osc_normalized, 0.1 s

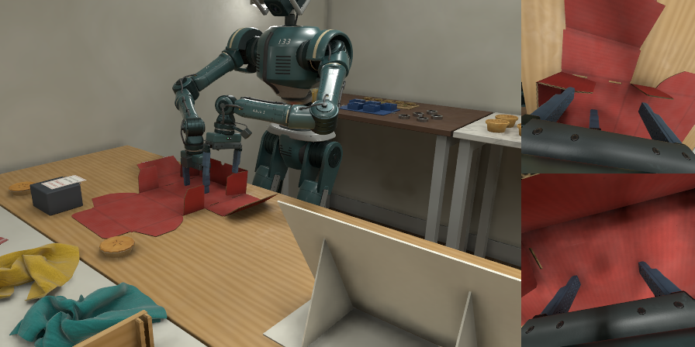R 476 -16 15, 1 0 -100, 0 100 0, 100. L 480 129 107, 16 1 -99, 99 0 16, 110. Base. Camera 1384 1257 586, -65 -68 -32, -72 69 -1

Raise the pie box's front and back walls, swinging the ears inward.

[0.000, 0.000, 0.000, 0.000, 0.000, 0.000, -0.82, -0.078, 0.007, 0.016, -0.001, 0.021, 0.001, -1.00, 0.000, 0.000, 0.000]
